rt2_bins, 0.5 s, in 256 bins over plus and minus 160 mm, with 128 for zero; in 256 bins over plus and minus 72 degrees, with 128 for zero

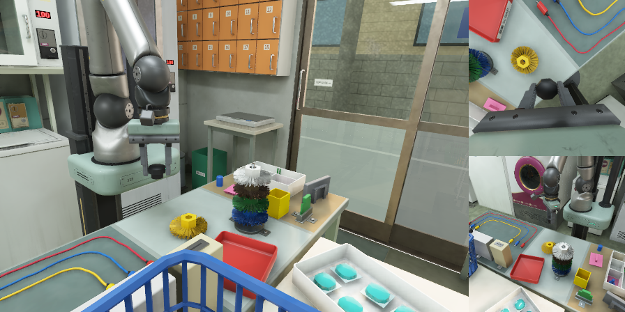R 360 -79 150, -1 0 -100, -64 -77 0, 41. Camera 891 -463 399, -58 75 -31, 78 62 4

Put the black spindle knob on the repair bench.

0 110 114 45 128 128 143 183
